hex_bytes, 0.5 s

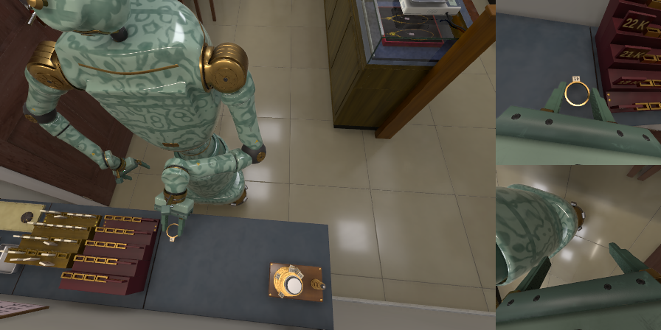R -634 1104 448, 24 97 8, -87 25 -43, 110. L -278 756 101, -21 69 -69, -96 -1 29, 45. Base. Camera 1650, -3 92 40, 100 4 0

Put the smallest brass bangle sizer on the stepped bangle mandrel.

800800800800800800000A283296918DB7FC722A4A800800800
